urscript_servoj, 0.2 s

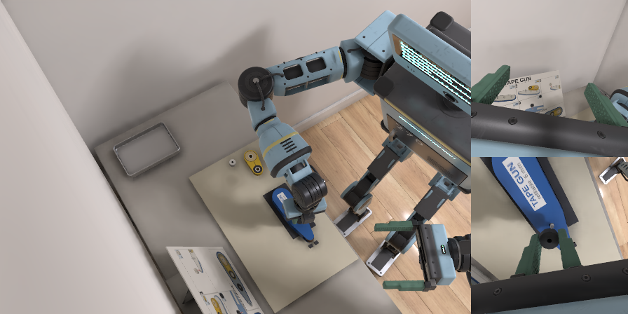R joints 110 34 -99 111 -98 80 -162, 444 -124 83, 1 0 -100, -87 49 -1, 26. L joints 80 32 -18 129 -124 68 15, 515 118 480, 72 -69 -7, -69 -71 -11, 110. Torso joints 422. Base. Camera 911 126 1444, -31 -34 -89, -73 69 -2
servoj([1.9255, 0.5891, -1.7335, 1.9338, -1.7156, 1.4047, -2.8334]) # right
rq_move(195) # right
servoj([1.3976, 0.5555, -0.3125, 2.2583, -2.1728, 1.1898, 0.2577]) # left
rq_move(0) # left
set_torso([0.422])
set_base([0.000, 0.000, 0.0000])

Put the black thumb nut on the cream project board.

servoj([1.9240, 0.5600, -1.6952, 1.8454, -1.6859, 1.4254, -2.6017]) # right
rq_move(255) # right
